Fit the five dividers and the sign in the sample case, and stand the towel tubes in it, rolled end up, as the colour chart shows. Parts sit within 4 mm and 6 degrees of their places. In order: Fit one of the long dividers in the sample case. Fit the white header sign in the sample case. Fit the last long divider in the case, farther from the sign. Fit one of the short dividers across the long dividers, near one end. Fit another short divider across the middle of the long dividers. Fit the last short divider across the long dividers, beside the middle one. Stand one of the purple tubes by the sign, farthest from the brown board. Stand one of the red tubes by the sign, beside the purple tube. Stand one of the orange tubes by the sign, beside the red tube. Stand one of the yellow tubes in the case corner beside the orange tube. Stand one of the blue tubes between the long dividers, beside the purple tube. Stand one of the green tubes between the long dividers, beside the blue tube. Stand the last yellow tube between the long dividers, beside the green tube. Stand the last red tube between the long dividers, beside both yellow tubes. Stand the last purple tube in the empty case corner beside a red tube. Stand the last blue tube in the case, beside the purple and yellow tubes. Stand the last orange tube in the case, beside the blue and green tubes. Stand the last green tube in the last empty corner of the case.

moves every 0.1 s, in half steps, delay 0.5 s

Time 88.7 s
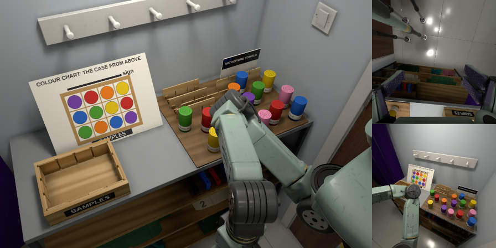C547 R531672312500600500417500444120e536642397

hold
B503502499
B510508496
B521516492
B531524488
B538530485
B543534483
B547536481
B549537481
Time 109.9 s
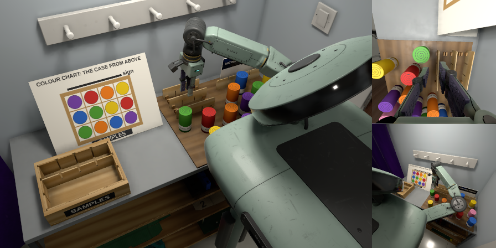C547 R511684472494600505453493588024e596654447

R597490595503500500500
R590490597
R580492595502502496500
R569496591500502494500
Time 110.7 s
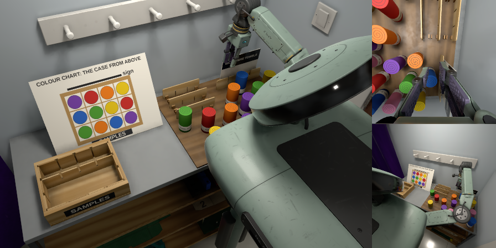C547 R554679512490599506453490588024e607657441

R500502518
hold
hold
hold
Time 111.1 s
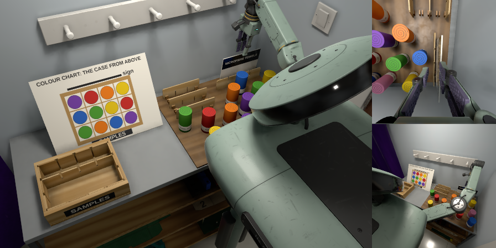C547 R567678530494600504454494588024e593654449

hold
hold
hold
R499514501
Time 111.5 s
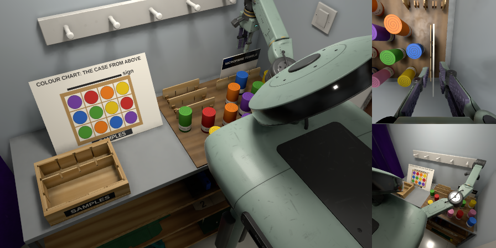C547 R569678535498600503454496589024e585653452

R497528500
R499536501500502500500
R500536500
R499538499
R500538500
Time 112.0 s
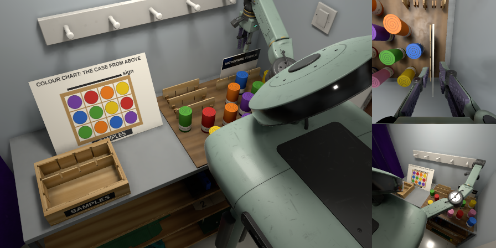C547 R568678536498600503454496589024e585653452

R500532500
R500528500
R500516500
R500504500
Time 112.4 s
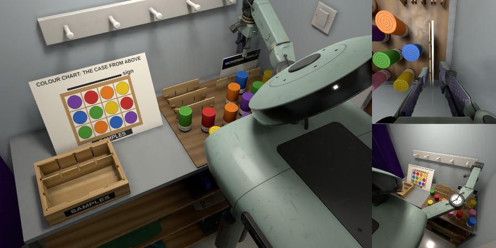C547 R568685536498600503455496589024e589657452

hold
R500500500
R500500500500500500476
hold
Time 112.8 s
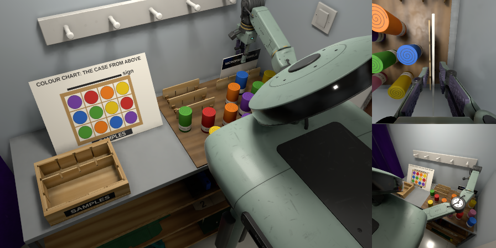C547 R568693536498600503455496589024e593661451

hold
hold
hold
hold
hold
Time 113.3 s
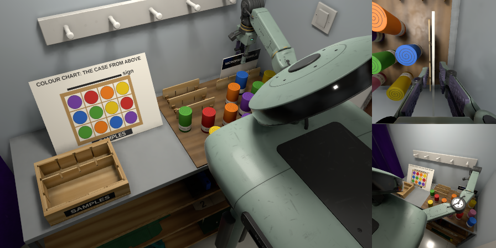C547 R568693536498600503455496589023e593661451

hold
R500498500
R500490500
R500478500
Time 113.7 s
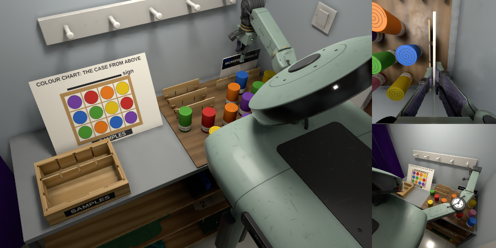C547 R568693536498600503455496589004e593661451

R500464500
R497452497503500500500
R482442484510498508500
R463436466516496518500
R441438440517496519500
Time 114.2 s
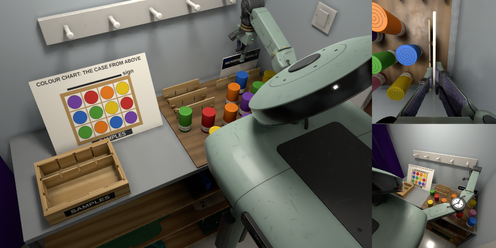C547 R568693536498600503455496589004e593661451

R420448421515494516500
R405460410509494510500
R403472410503494506500
R397480413499494501500
